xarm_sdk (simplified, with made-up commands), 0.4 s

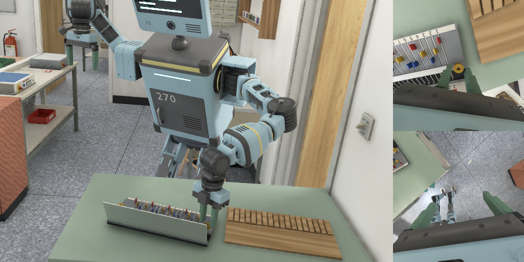R 365 -293 1171, 0 0 -100, 0 -100 0, 110. L 558 366 800, 1 0 -100, 27 96 0, 30. Base. Camera 1507 713 1477, -86 -37 -35, -42 90 8
right.set_servo_cartesian([364.7, -292.7, 1170.6, -180.0, -0.1, 0.0])
right.set_gripper_position(850)
left.set_servo_cartesian([558.0, 365.8, 800.4, -179.9, 0.7, 164.1])
left.set_gripper_position(235)
base.move(0.0, 0.0, 0.0)

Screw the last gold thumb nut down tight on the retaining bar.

right.set_servo_cartesian([364.6, -292.7, 1170.6, -180.0, -0.1, 0.0])
left.set_servo_cartesian([547.0, 345.2, 861.2, -180.2, 0.4, 169.6])
left.set_gripper_position(282)
